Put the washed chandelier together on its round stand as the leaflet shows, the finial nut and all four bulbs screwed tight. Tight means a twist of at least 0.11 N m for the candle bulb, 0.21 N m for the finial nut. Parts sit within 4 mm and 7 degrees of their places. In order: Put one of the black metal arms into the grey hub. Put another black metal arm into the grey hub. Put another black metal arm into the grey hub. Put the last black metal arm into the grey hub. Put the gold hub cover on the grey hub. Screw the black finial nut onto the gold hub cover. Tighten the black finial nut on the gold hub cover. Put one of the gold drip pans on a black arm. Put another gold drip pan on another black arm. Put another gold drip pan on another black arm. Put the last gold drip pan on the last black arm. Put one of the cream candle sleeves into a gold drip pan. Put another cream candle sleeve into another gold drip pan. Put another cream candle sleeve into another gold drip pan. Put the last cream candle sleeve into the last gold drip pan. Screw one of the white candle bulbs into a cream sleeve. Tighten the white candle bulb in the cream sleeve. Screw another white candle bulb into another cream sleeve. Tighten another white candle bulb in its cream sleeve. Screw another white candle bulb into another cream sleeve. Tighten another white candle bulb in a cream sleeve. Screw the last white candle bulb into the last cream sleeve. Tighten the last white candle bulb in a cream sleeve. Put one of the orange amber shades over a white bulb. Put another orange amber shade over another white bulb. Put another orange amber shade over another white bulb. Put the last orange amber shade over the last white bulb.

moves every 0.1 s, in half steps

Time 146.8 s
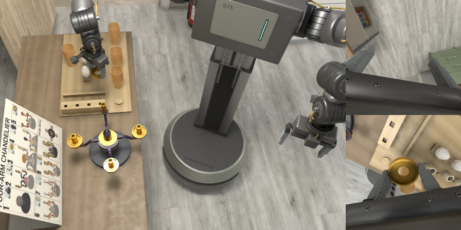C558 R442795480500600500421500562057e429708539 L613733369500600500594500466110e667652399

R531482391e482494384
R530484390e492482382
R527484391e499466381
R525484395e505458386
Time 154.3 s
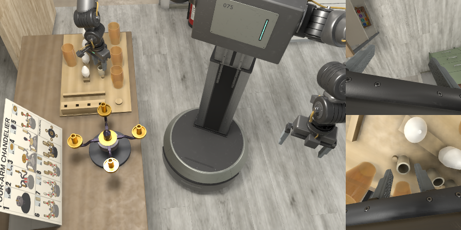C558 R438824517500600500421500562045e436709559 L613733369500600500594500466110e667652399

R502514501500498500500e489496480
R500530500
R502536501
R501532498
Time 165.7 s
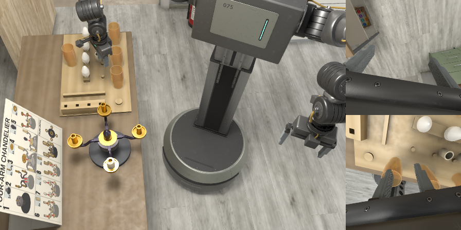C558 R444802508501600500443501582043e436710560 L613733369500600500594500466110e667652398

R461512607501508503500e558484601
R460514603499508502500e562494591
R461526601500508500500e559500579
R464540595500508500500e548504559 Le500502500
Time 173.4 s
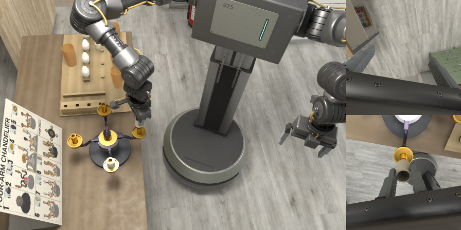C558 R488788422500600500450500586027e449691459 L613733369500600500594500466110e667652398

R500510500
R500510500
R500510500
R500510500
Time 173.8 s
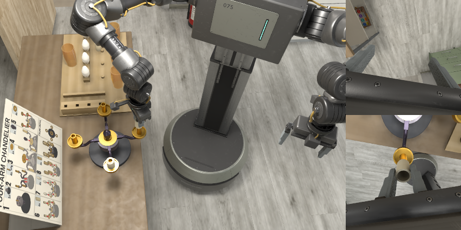C558 R488790422500600500450500586027e449693459 L613733369500600500594500466110e667652398

R500510500
R502510501
R502510501
R500510500
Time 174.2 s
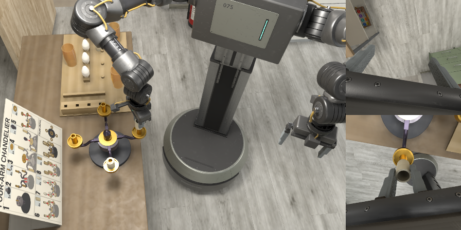C558 R488793422500600500450500586027e449695458 L613733369500600500594500466110e667652398

R500510500
hold
hold
hold
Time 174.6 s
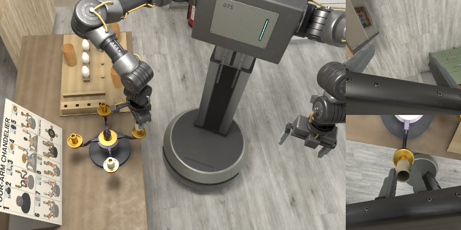C558 R488794422500600500450500586027e449696458 L613733368500600500594500466110e667652398

R500516500
R500530500
R499538502
R500536500
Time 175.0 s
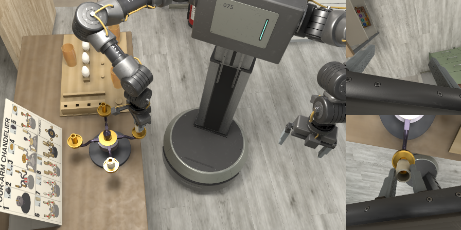C558 R488799422500600500450500586027e449699457 L613733369500600500594500466110e667652398

R500532500
R500524500500500500516
R499514502
hold
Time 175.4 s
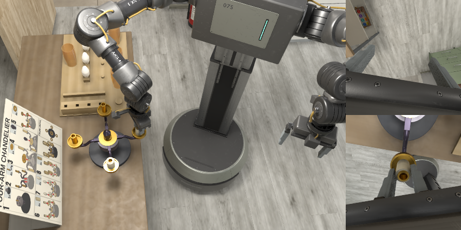C558 R488804422500600500450499586037e449703456 L613733369500600500594500466110e667652398

hold
R500496500
R500472500e496474505
R500440500e497450507
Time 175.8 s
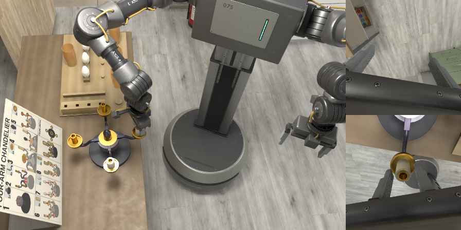C558 R488802422500600500450500586043e449701457 L613733368500600500594500466110e667652398

R500410500
R502396501
R502388501500500500500
R501388503
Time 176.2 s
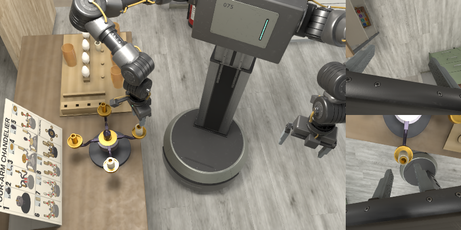C558 R488782422500600500450500586043e448688460 L613733369500600500594500466110e667652398

R493394515e497424536
R486410531500498500500e497418547
R476462559500494500500e481452557
R466514581502490501500
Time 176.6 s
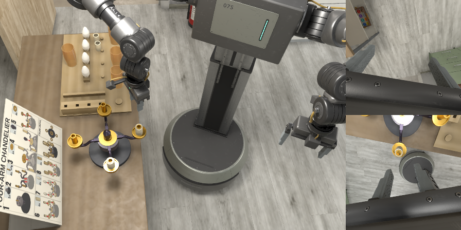C558 R485765428499600499448500585043e446673470 L614733368500600500594500466110e667652398

R458550593503488499500
R457556590501488498500
R459556591501488498500
R460552594500488500500
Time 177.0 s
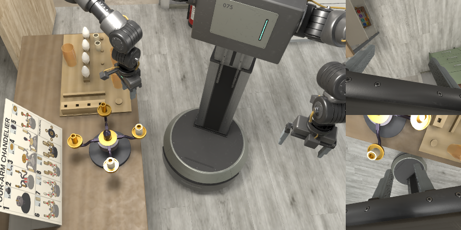C558 R477776447500600500441500581043e436682485 L613733368500600500594500466110e667652398

R462546595500488500500
R461544596500488500500
R460540598502488501500
R457538599502488501500
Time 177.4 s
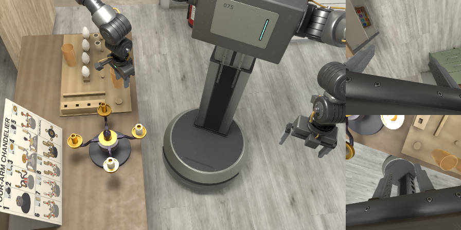C558 R468785467500600500434500575043e428693506 L614733369500600500594500466110e667652398

R456534597500488500500
R457530599499488502500
R459530602500488500500
R459528600500488500500
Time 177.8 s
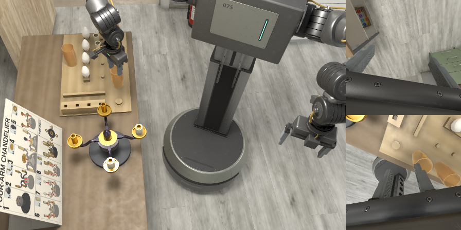C558 R459792487500600499428501569043e428704535 L613733368500600500594500466110e667652398

R457528599502490501500e543546644 Le502500501
R457528599501490503500e548522631
R457524601501488503500e556496624
R456520603500488500500e562478611
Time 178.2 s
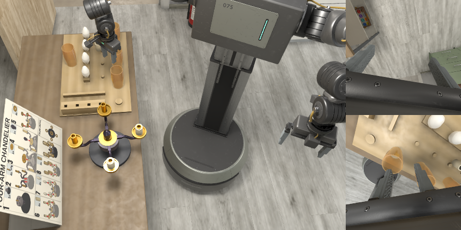C558 R451798508500600500423500563043e438710564 L613733369500600500594500466110e667652399

R456514603500488500500e561464598
R454510602499488502500
R454506602499488502500
R456502603500488500500
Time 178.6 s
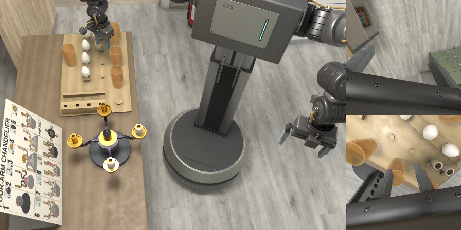C558 R441800530500600500418500557043e452704583 L613733369500600500594500466110e667652398

R456498603500488500500
R457502601502488501500e556490551
R461524592501490503500
R469552574500492500500
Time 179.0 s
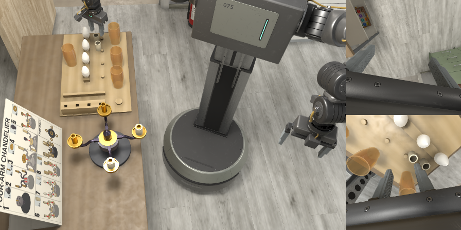C558 R432802550500600500413500550043e463702593 L613733369500600500594500466110e667652398

R480582544e498538499 Le500502500
R491598516e486556487
R497590501e490560489
R501568498501500503500e493548490
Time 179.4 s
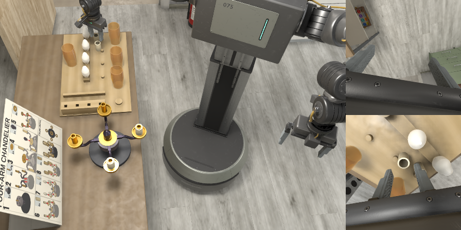C558 R430820556501600500412501548043e461712591 L613733369500600500594500466110e667652398

R500536500e496528494
R502510501
hold
hold
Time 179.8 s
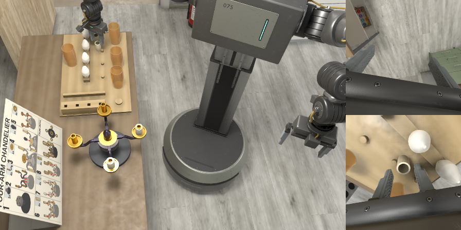C558 R430825556500600500412500548043e461715591 L613733369500600500594500466110e667652398

R501516498
R501530498
R498534499
R500530500
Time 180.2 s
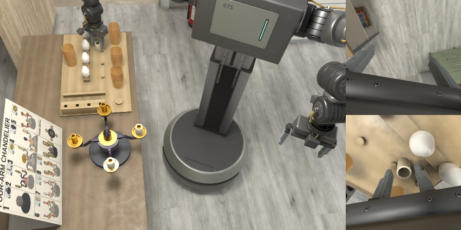C558 R430829556500600500412500548043e460718589 L613733369500600500594500466110e667652398

R500518500
hold
hold
R502498501500500500478
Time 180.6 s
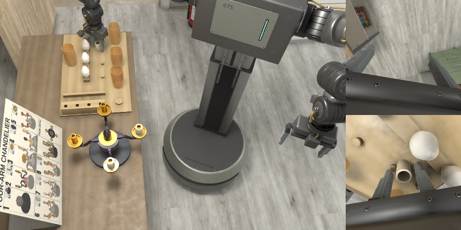C558 R430832556500600500412500548043e459719589 L613733369500600500594500466110e667652398

hold
R500500500
hold
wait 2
R500498500
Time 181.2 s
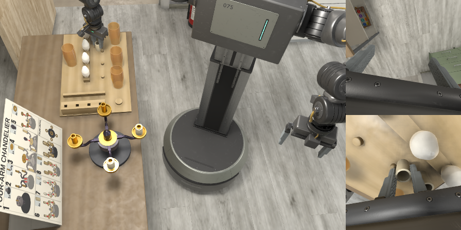C558 R430832556500600500412500548028e459719589 L613733369500600500594500466110e667652398

R500484500
R500468500e508482510
R502458501e513478515
R502460501
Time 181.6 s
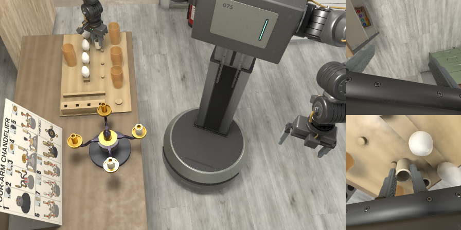C558 R430826556500600500412500548028e461716591 L613733369500600500594500466110e667652398

R502474501
hold
hold
hold
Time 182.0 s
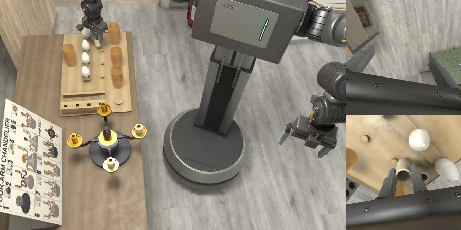C558 R430823556500600500412500548028e461714591 L613733369500600500594500466110e667652398

hold
R501472494
R503444484
R509436456e493472497
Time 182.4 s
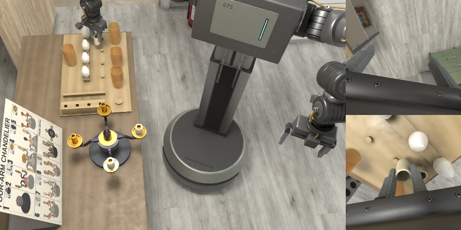C558 R430817555500600500412500548028e462711592 L613732369500600500594500466110e667652398

R514446425e474484480
R516458402e454494460
R515470393e444498449
R513474388e438502437
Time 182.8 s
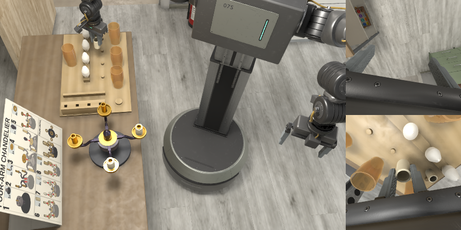C558 R433808536499600500412499548028e454709585 L613733369500600500594500466110e667652399

R514474392e438504428
R512474391
R510474390
R507474391
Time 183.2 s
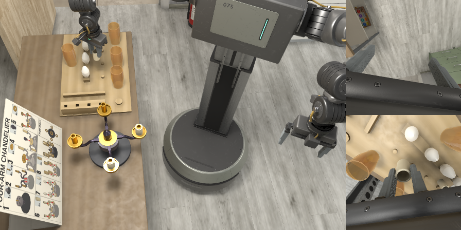C558 R435803514500600500412500548028e441709568 L613733369500600500594500466110e667652398

R504472388
R501474391
R499474390
R498474392
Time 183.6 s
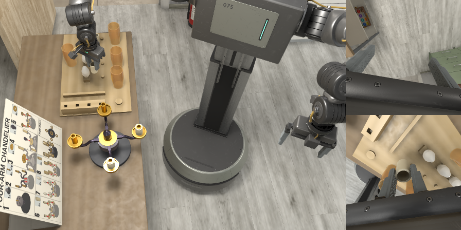C558 R435797491500600500412500548028e431707547 L613733368500600500594500466110e667652398

R499474390
R496474391
R496474391
R495472388e495474395
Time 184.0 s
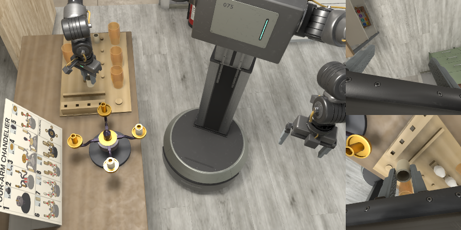C558 R435792468500600500412500548028e427706525 L613733369500600500594500466110e667652398

R494474392e500460393
R488470389e508452394
R488474391e515466395
R483472391e523464396
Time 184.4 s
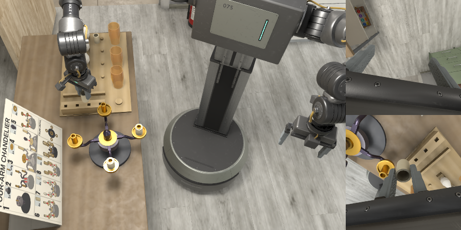C558 R433787446500600500412500548028e428698502 L613733369500600500594500466110e667653398

R483472391e529464397
R480476394e535478397
R478474393e540484402
R480476399
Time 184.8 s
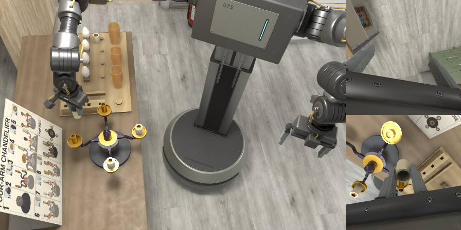C558 R429781423500600500412500548028e435692480 L613733369500600500594500466110e667652398

R481480410
R488500440
R492518468
R496528489
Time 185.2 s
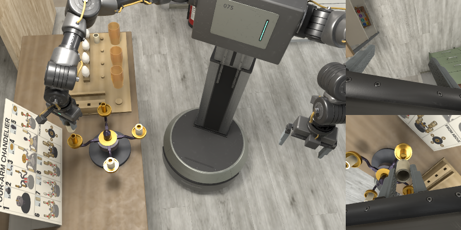C558 R426781410500600500412500548028e443693466 L614733368500600500594500466110e667652398

R498526499
R499522502
R499516502
R500510500
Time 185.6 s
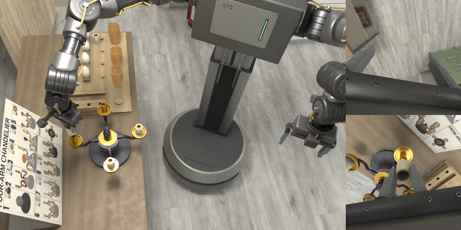C558 R426785409500600500412500548028e444696465 L613733369500600500594500466110e667652398

hold
R500502500
hold
hold
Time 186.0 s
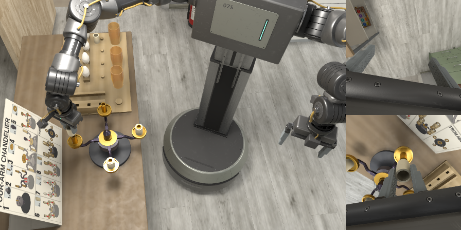C558 R426786409500600500412500548028e444697465 L613733369500600500594500466110e667652398

hold
hold
R502504501
R502508501
R501510503
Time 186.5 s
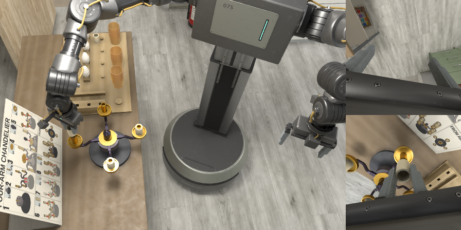C558 R426787409500600500412500548028e444697465 L613733368500600500594500466110e667652398

R499510502
R500510500
R500510500
R502510501
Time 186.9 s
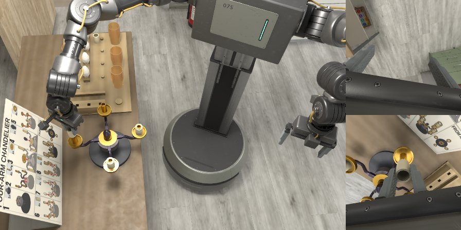C558 R426789410500600500412500548028e443699465 L613733369500600500594500466110e667652398

R502510501
R502510501
R499512502
R499512502
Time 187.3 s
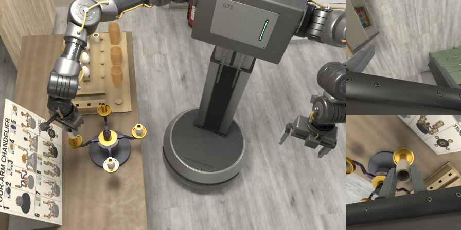C558 R426792410500600500412500548028e443700465 L613733369500600500594500466110e667652398

R500510500
R501508498
R500510500
R500500500
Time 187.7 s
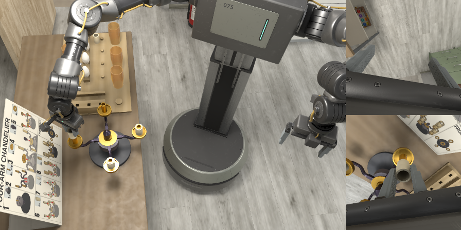C558 R426792410499600500412500548028e444701464 L614732369500600500594500466110e667652398

hold
hold
hold
hold
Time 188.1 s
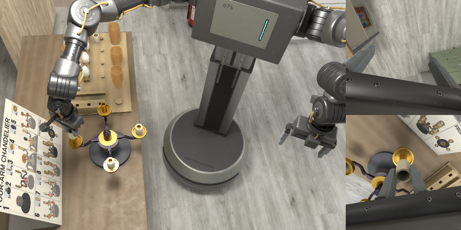C558 R426792410500600500412500548028e443701464 L613733369500600500594500466110e667652398

hold
hold
R501500498
R501498498
R501500498
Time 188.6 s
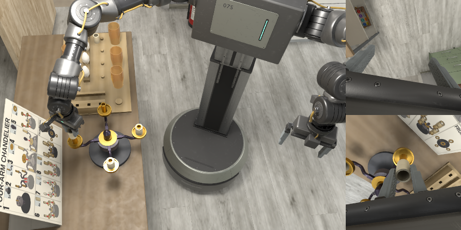C558 R426792410500600500412500548028e444701464 L613733369500600500594500466110e667652398

R500504500
R502508501
R502510501
R500508500
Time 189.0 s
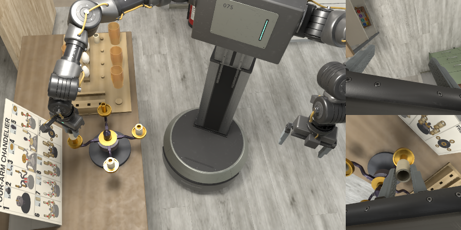C558 R426794409500600500412500548028e444702464 L613733369500600500594500466110e667652398

hold
hold
hold
R501514503
R499530502
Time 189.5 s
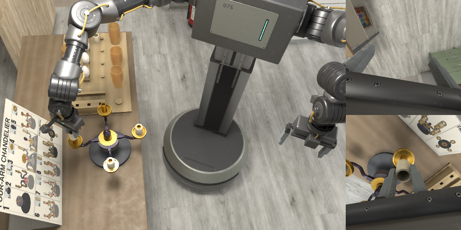C558 R426795410500600500412500548028e444702464 L613733369500600500594500466110e667652398

R500538500
R501536498
R500530500
R500524500500498500515
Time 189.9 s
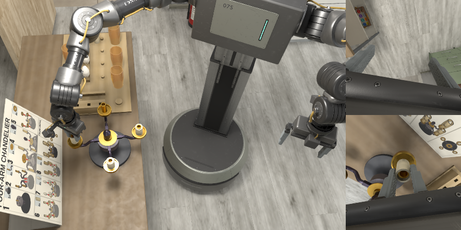C558 R426803409500600500412500548028e445707463 L613733368500600500594500466110e667652398

hold
hold
R500500500
R500496500
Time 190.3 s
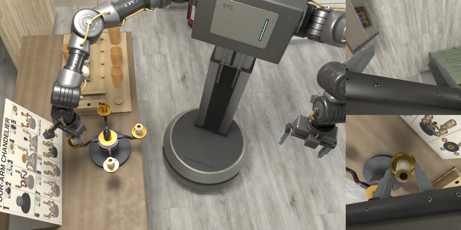C558 R426804410500600500412500547043e445708462 L613733369500600500594500466110e667652398

R500472500
R502442505
R505420524498502499500
R507420552500506500503
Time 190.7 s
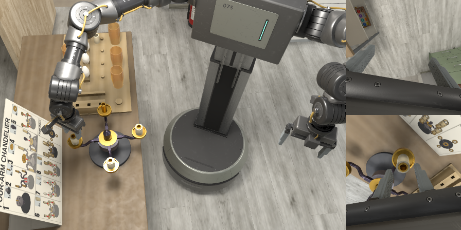C558 R426794411500600500412500548043e442702466 L613733368500600500594500466110e667652398

R512448580500510500500
R517482600500514500500
R516510610501516498500
R516520610501518498500e464506604
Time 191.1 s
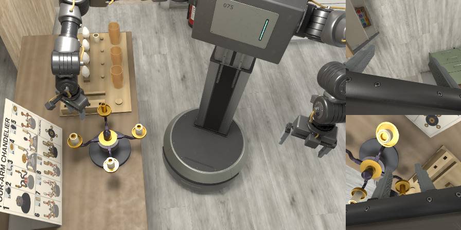C558 R429788430499600499417500555046e432698487 L613733369500600500594500466110e667652398

R517524609501518498500
R517524609501518498500
R514524611500518500500
R511524612500518500500
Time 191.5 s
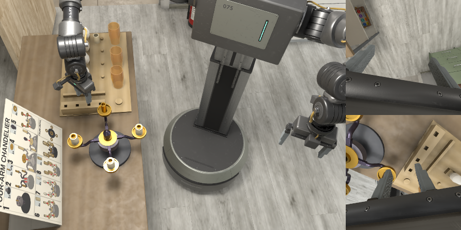C558 R432793452500600499425500566046e427701508 L613733368500600500594500466110e667653399

R507524611501518498500
R504524609503518499500
R504524609502516501500
R504524609500516500500
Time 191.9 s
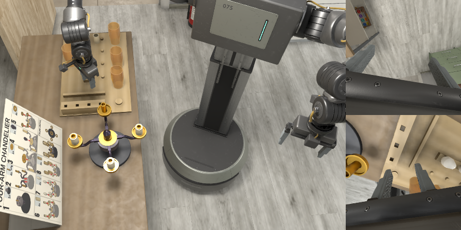C558 R433798475499600500433500575046e427706530 L613733369500600500594500466110e667653399

R501522610501518498500
R500522612501518498500
R501524610500518500500
R502524608500516500500
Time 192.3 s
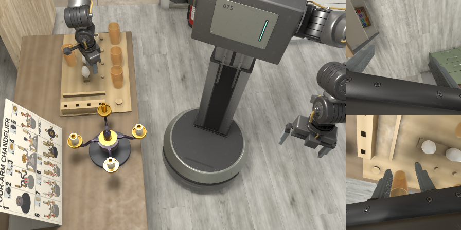C558 R434803498500600500444500583046e433710553 L613733369500600500594500466110e667653399

R497524608500516500500
R497522608500518500500
R495522609500518500500
R492522610502518501500e560502582
